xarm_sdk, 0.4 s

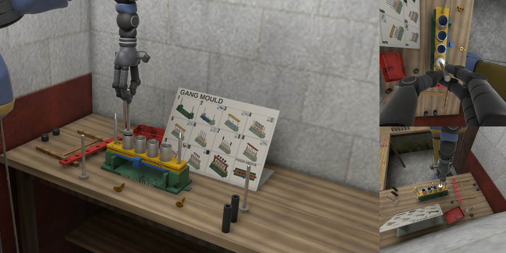R 631 -152 288, -9 -9 -99, -99 -11 10, 0, tips 0 -9 175, 15 13 179, -15 1 174. Base. Camera -565 -1238 860, 76 52 -39, 58 -81 6
arm.set_servo_cartesian([631.5, -151.7, 287.9, 174.1, -4.5, -82.9])
arm.set_gripper_position(0)
arm.move_thumb(0.0, -9.1, 175.4)
arm.move_index(15.2, 13.5, 179.0)
arm.move_middle(-15.2, 0.6, 174.0)
base.move(0.0, 0.0, 0.0)

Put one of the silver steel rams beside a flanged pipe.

arm.set_servo_cartesian([630.4, -151.3, 277.9, 174.2, -4.6, -82.9])
arm.move_thumb(0.0, 12.2, 163.8)
arm.move_index(15.2, -13.5, 166.1)
arm.move_middle(-15.2, -8.5, 169.2)
